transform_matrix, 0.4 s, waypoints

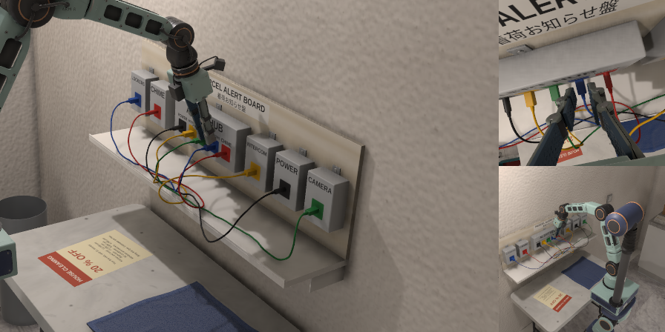R 620 -25 151, 35 1 -94, -1 -100 -2, 22. Base. Camera -378 -1409 835, 58 70 -41, 79 -61 7
matrix: 0.935 -0.006 0.354 0.620 -0.011 -1.000 0.013 -0.025 0.354 -0.016 -0.935 0.151; gripper: 0.022
base: 0.000 0.000 0.000

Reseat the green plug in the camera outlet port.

matrix: 0.936 -0.004 0.352 0.621 -0.009 -1.000 0.013 -0.024 0.352 -0.015 -0.936 0.150
